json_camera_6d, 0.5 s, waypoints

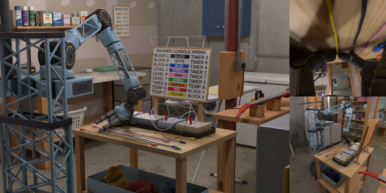R -178 178 2603, -48 69 54, -75 -1 -66, 4, tips 0 -16 157, 30 120 161, 0 11 161, -30 117 163. Base. Camera 607, -1 -99 -16
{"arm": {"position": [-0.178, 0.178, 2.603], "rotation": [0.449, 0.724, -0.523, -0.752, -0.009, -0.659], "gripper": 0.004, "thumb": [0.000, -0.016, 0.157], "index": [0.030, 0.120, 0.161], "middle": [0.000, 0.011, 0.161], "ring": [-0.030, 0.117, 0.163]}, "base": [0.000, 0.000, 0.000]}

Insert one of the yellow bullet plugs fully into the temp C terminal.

{"arm": {"position": [-0.179, 0.157, 2.598], "rotation": [0.443, 0.724, -0.528, -0.750, -0.023, -0.662], "gripper": 0.000, "thumb": [0.000, 0.006, 0.143], "index": [0.030, 0.108, 0.170], "middle": [0.000, -0.025, 0.132], "ring": [-0.030, 0.102, 0.173]}, "base": [0.000, 0.000, 0.000]}
